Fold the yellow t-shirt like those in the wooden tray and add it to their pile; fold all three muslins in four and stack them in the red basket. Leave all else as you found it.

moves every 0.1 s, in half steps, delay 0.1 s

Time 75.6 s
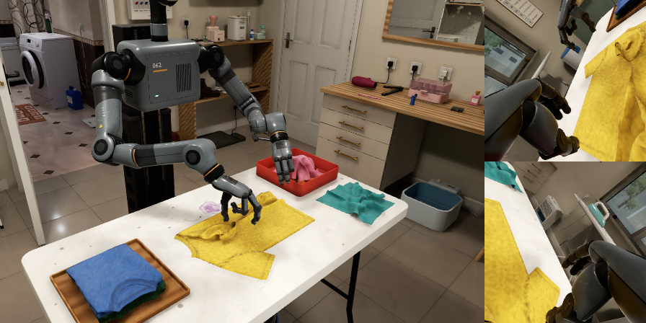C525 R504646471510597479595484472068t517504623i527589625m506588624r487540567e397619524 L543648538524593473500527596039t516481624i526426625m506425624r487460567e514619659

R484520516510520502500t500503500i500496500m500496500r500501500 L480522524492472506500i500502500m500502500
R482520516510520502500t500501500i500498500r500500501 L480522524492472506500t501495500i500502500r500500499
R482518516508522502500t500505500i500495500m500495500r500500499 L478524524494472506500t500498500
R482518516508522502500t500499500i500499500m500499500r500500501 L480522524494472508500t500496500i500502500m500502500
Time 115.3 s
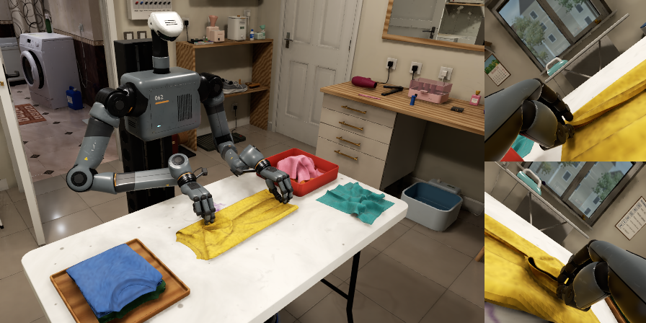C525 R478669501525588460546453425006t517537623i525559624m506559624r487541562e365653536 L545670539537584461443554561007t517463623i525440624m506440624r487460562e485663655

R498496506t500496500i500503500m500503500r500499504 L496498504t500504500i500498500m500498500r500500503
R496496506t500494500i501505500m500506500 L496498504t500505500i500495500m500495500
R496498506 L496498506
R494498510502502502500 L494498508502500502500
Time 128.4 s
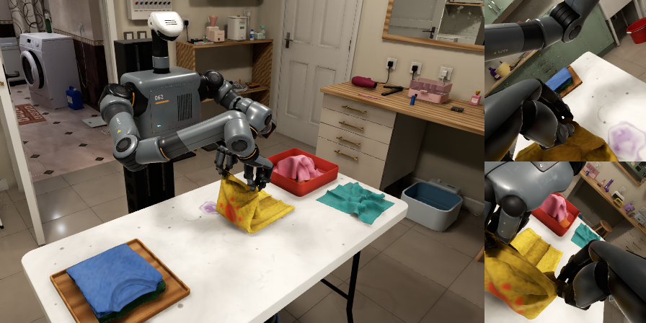C525 R516635500497600497573504568000t518542622i524557624m506556623r486543557e422612506 L492635526486598487572519567002t517460622i525441625m506443624r486457556e529630625

R537518539494502506500 L537518539494500508500
R539522539494502504500t501515494 L537524539494500508500
R537526537496504506500 L537528539496500506500
R535528537494502506500 L535530537496500506500
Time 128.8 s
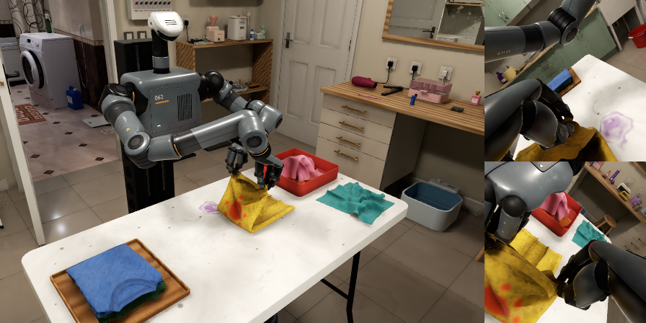C525 R525639508492599493574511567000t518542622i524557624m506556623r486543557e429611510 L501638534481597482570526566002t517460622i525441625m506443624r486457556e529635637

R535530537494502504500 L537530537494500508500
R537534539494502504500 L535534537494500508500
R539538541494504506500 L535540537494500506500
R539544539494504506500 L535546537494500506500
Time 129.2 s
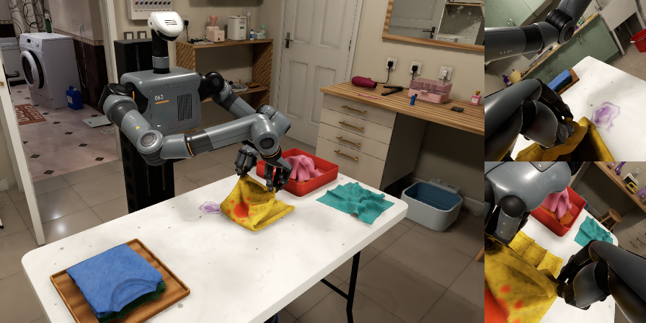C525 R532645516487599489574517565000t518542622i524557624m506556623r486543557e437611515 L508645542477595478569532565001t517460621i525441625m506443624r486457556e526638648

R535548537494502506500 L533548535496500508500
R531548534494502506500 L530548530496500508500
R528546530494504506500 L526546528494500506500
R524538524494504506500 L522540522496500504500
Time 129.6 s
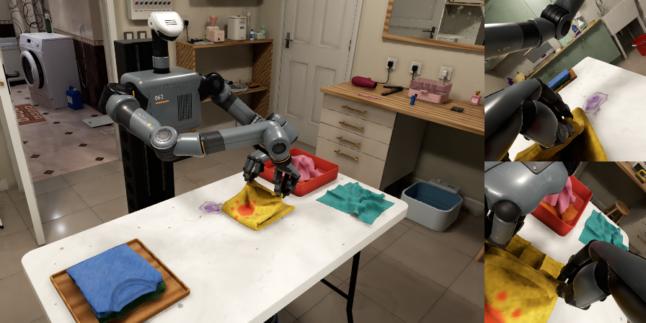C525 R540655524482597486575523562000t518542622i524557624m506556623r486543557e445611524 L515655549472592474567539563001t517460621i525441625m506443624r486457556e522641657

R520534520494502504500 L518536518498500502500
R518532516494500504500 L516532514498502502500
R514530512496500504500 L514530512
R512526512496502504500 L510526510498500502500
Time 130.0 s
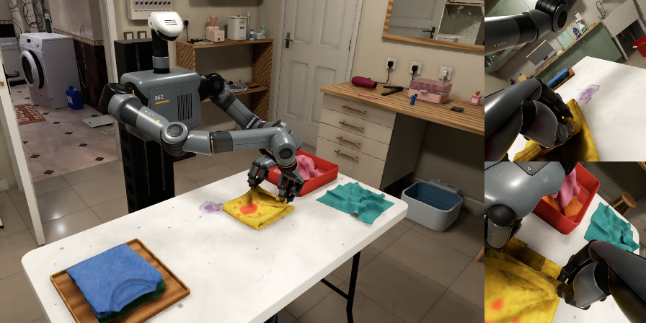C525 R544663528477596482575529560000t518542622i524557624m506556623r486543557e451609532 L519663553469591471566542562001t517460621i525441625m506443624r486457556e520643660

R508522508496502504500e518486524 L506522508
R504514504 L502514506
L500506502
hold
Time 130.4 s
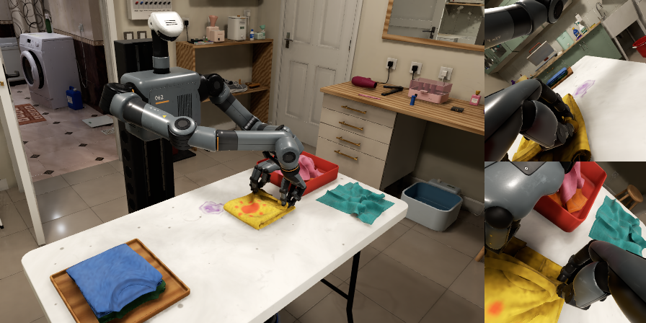C525 R546668530474594480574533558000t518542622i524557624m506556623r486543557e455607538 L521668555468590470566544561001t517460621i525441625m506443624r486457556e518645661

hold
R502502502500502498500 L502500504
R506504506502504498500 L506502510
R506504506502504498500e504492500 L508504510
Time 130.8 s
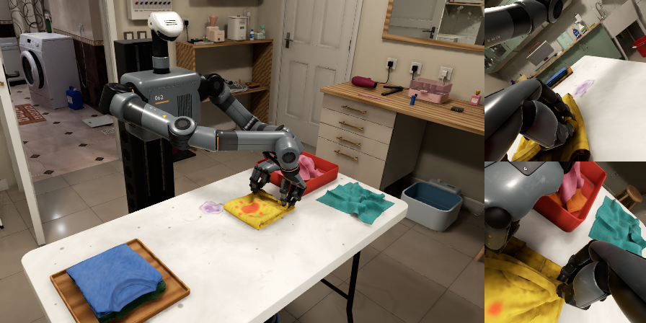C525 R546668530475595480575532558000t518542622i524557624m506556623r486543557e455607537 L521668555468590470566543562001t517460621i525441625m506443624r486457556e518645662

R508502506502504498500t501513495i499491497m500493497e502488500 L508504510
R506500504t501510496i499493498m500494498e500492500 L506500506
R504500506502502498500t501509497m500495498e498498498 L504498504502500498500
R504498504t500505498i500496499m500497499r500499502 L504498504t501490497i499508498m500506498r500501502
